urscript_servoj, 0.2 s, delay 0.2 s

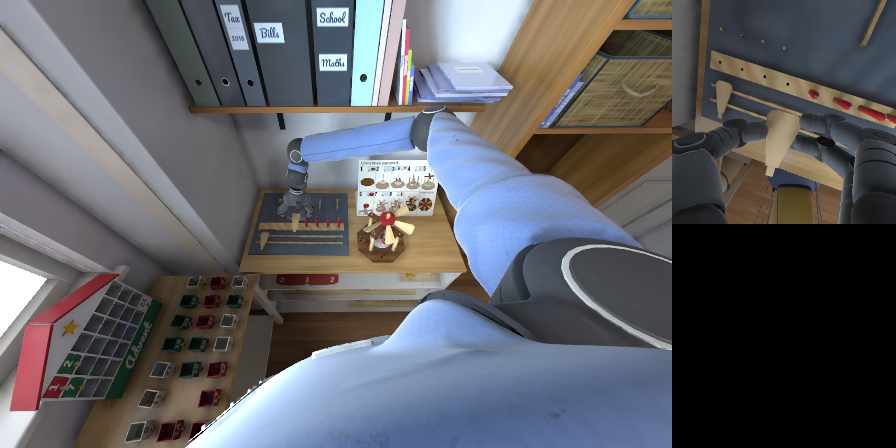R joints 75 33 -99 89 -63 -12 -116, 801 -119 155, 8 14 -99, -17 -97 -15, 33, tips 0 -30 159, 15 27 160, -15 23 160. Torso joints 933. Base. Head -23 53. Camera 127 -35 980, 55 -23 -80, -39 -92 0
servoj([1.3042, 0.5683, -1.7253, 1.5516, -1.0992, -0.2083, -2.0308])
rq_move(200)
set_thumb([0.000, -0.030, 0.159])
set_index([0.015, 0.027, 0.160])
set_middle([-0.015, 0.023, 0.160])
set_torso([0.933])
set_base([0.000, 0.000, 0.0000])
set_head([-0.4032, 0.9263])

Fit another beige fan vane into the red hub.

servoj([1.2862, 0.8372, -1.6926, 1.6999, -0.9768, -0.1713, -2.1967])
rq_move(224)
set_thumb([0.000, -0.024, 0.157])
set_index([0.015, 0.023, 0.159])
set_middle([-0.015, 0.019, 0.158])
set_base([0.000, 0.000, -0.0005])
set_head([-0.4008, 0.9247])
